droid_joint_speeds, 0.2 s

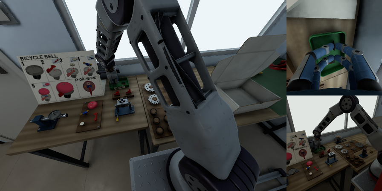R joints -27 40 95 -22 27 45, 930 274 39, 37 0 -93, 93 1 37, 0, tips 19 -7 146, 18 9 146, -18 7 146, -18 -7 146. Torso joints 342. Base. Camera 312 174 504, 67 -13 -73, -20 -98 0

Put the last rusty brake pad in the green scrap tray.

[0.00, 0.00, 0.00, 0.00, 0.00, 0.00, 0.99, 0.000, -0.012, 0.001, 0.000, 0.010, 0.000, 0.000, 0.012, 0.002, 0.000, -0.010, 0.000, 0.000, 0.000, 0.000, 0.00]
